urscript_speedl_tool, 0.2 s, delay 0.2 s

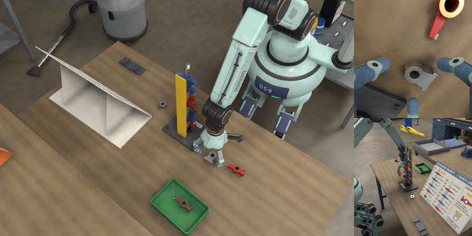R 106 1136 680, 0 100 0, -64 0 -77, 76, tips 0 -45 147, 39 23 146, -41 23 147. Base. Camera 1171, -2 80 60, 100 2 0

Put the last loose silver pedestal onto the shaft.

speedl(in_tool([0.001, -0.002, 0.017, 0.00, 0.00, 0.00]), a=5)
rq_move(150)
set_thumb([0.000, -0.010, -0.005])
set_index([0.001, 0.001, -0.005])
set_middle([0.003, 0.001, -0.005])
set_base([0.000, 0.000, 0.00])
